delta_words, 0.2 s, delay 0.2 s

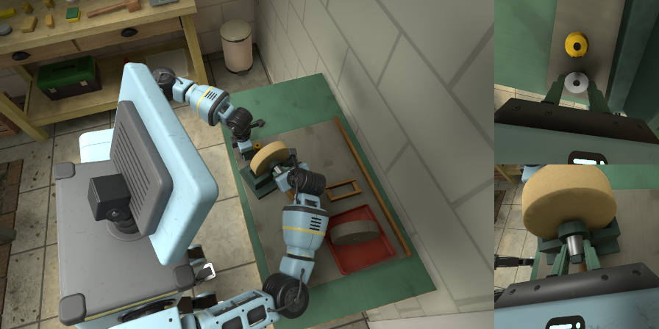R 59 946 490, -35 75 56, 85 0 53, 27. L -74 1033 629, 1 100 -1, 32 -1 -95, 43. Base. Camera 1922, -5 87 48, 100 6 0

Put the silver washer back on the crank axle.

R left 1 tipaway 0 close 26 L right 4 up 26 near 1 tipnear 12 ccw 1 tipright 6 close 4 B500500500
